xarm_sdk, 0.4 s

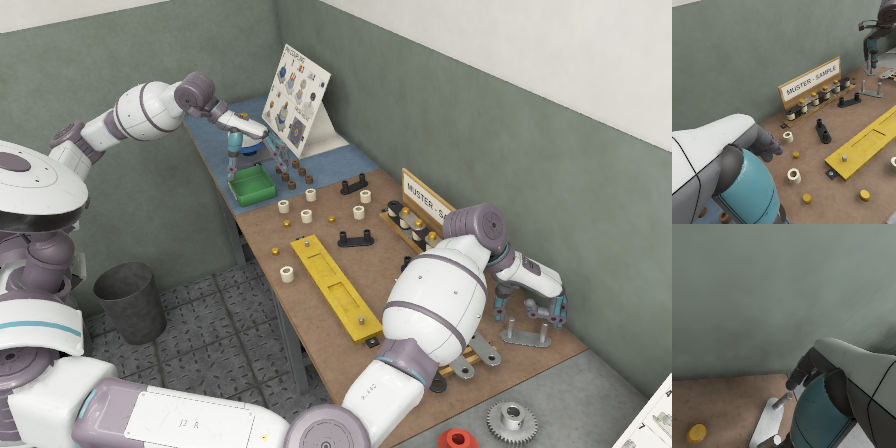R 963 -352 912, 0 0 -100, 77 -64 0, 58, tips 21 5 154, 21 111 155, 9 54 93. L 634 329 1025, -6 -25 -97, -97 25 -1, 119, tips 22 14 152, 30 -130 154, 6 -130 154. Base. Camera 391 -887 1693, 28 76 -58, 91 -41 -10
right.set_servo_cartesian([962.8, -352.0, 911.6, -179.8, 0.0, 50.3])
right.set_gripper_position(412)
right.move_thumb(21.4, 4.5, 153.6)
right.move_index(21.4, 110.9, 154.7)
right.move_middle(8.6, 54.2, 93.4)
left.set_servo_cartesian([634.1, 328.7, 1024.8, -179.6, -15.0, -104.8])
left.set_gripper_position(850)
left.move_thumb(21.5, 13.6, 151.9)
left.move_index(29.9, -129.6, 153.6)
left.move_middle(5.8, -130.1, 154.5)
base.move(0.0, 0.0, 0.0)

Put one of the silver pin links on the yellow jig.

right.set_servo_cartesian([962.7, -351.8, 889.1, -180.2, 0.2, 50.3])
right.set_gripper_position(414)
right.move_thumb(20.7, 4.6, 153.5)
right.move_index(21.0, 111.5, 154.7)
right.move_middle(8.3, 54.3, 93.8)
left.set_servo_cartesian([633.9, 328.8, 1025.0, -179.6, -15.0, -104.8])
base.move(0.0, -0.1, 0.0)
